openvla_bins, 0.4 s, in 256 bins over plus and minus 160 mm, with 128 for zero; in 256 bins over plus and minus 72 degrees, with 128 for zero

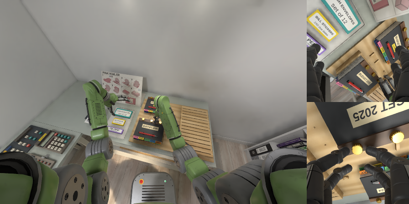R 63 144 809, 6 56 83, -86 -39 33, 27, tips 18 -21 147, 18 22 147, -18 19 146, -18 -19 146. L -247 30 757, 28 40 88, 71 -70 9, 126, tips 18 74 147, 18 -74 147, -18 -74 147, -18 74 147. Base. Camera 840, 0 -63 -77

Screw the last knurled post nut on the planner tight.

116 128 128 128 71 59 55 128 128 128 128 128 128 128 129 128 128 127 128 128 128 128 128 128 128 255 128 128 128 128 128 128 128 128 128 128 128 128 128 128 128
